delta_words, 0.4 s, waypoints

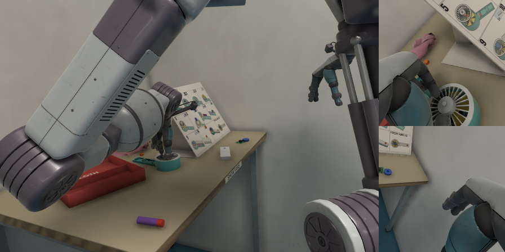R 497 170 1063, 0 100 0, -22 0 98, 119, tips 21 -14 152, 30 130 154, 6 130 155. L -118 313 974, 0 100 2, 47 2 -88, 19, tips 24 -32 133, 25 -88 135, 9 -54 91. Base. Camera 358, -2 21 98, 100 8 0

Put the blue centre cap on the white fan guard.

R down 1t500500500i500500500m500500500 L up 11 close 1t500500500i500502500m500500500 B500500500
